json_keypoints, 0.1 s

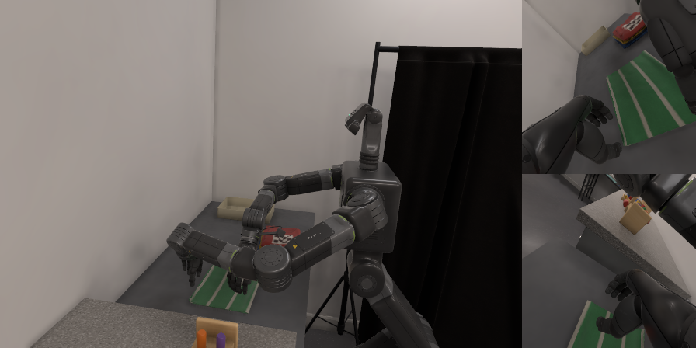R 368 215 90, 0 0 -100, 10 99 0, 45, tips 15 17 124, 21 77 125, 4 77 125, -13 77 122, -28 80 109. L 547 212 90, 1 -1 -100, -11 99 -1, 45, tips 15 -17 124, 21 -77 126, 4 -77 125, -12 -77 122, -28 -79 109. Base. Camera 177 1270 760, 15 -96 -26, -98 -17 6
{"right": {"points": [367.5, 214.8, 210.0, 364.5, 182.2, 90.1, 371.2, 247.1, 90.0], "thumb": [15.1, 16.5, 124.4], "index": [20.8, 76.5, 125.0], "middle": [3.7, 77.0, 125.2], "ring": [-12.7, 77.4, 121.7], "little": [-27.7, 79.8, 109.2]}, "left": {"points": [546.4, 212.5, 209.8, 543.6, 244.2, 89.6, 550.5, 179.3, 90.0], "thumb": [15.1, -16.9, 124.5], "index": [21.3, -77.2, 125.7], "middle": [4.0, -77.0, 125.2], "ring": [-12.1, -77.3, 121.5], "little": [-27.8, -79.4, 109.1]}, "base": [0.0, 0.0, 0.000]}

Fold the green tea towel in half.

{"right": {"points": [371.1, 213.7, 208.7, 367.8, 180.9, 88.8, 374.6, 246.1, 88.7], "thumb": [15.2, 16.3, 124.4], "index": [21.0, 75.9, 125.1], "middle": [3.7, 77.1, 125.1], "ring": [-12.6, 77.5, 121.7], "little": [-27.6, 80.2, 109.2]}, "left": {"points": [549.6, 210.7, 208.0, 546.7, 243.0, 87.9, 553.5, 177.9, 88.1], "thumb": [15.2, -16.6, 124.5], "index": [21.3, -77.4, 125.7], "middle": [4.0, -77.0, 125.1], "ring": [-12.1, -77.4, 121.5], "little": [-27.8, -79.6, 109.0]}, "base": [-0.9, 0.6, 0.000]}
